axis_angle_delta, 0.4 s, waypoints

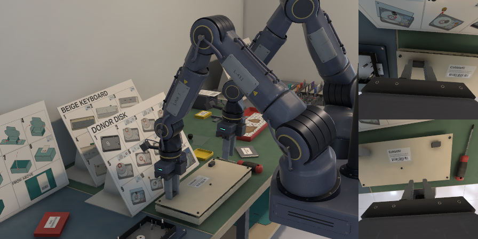R 371 -19 136, 10 -1 -99, -2 -100 0, 23. L 470 164 54, 0 -3 -100, -1 -100 3, 27. Base. Camera -235 1229 754, 50 -80 -34, -85 -53 -2

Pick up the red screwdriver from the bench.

right position: 0.0 0.0 0.0
left position: 0.0 0.0 0.1; rotation: -0.79 0.46 0.39 0.5; gripper: 0.1
base: 0.0 0.0 0.0
